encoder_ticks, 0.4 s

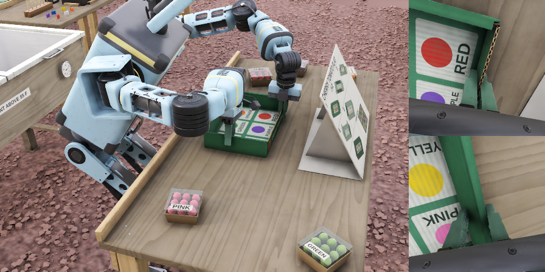R joints 129 36 -97 121 -88 99 -89, 420 -175 843, -2 -25 -97, -11 -96 25, 29. L joints 139 10 -116 75 -66 73 -39, 577 49 830, -3 0 -100, 99 -11 -3, 2. Torso joints 311. Base. Camera 644 -1392 1636, -21 82 -53, 97 22 -4
3521,2459,944,3424,1050,3176,1034,29,3627,2165,724,2903,1292,2880,1604,2,311,0,0,2048

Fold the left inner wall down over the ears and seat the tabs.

3508,2505,961,3446,1044,3141,1013,0,3625,2164,721,2898,1290,2880,1607,0,311,0,0,2048
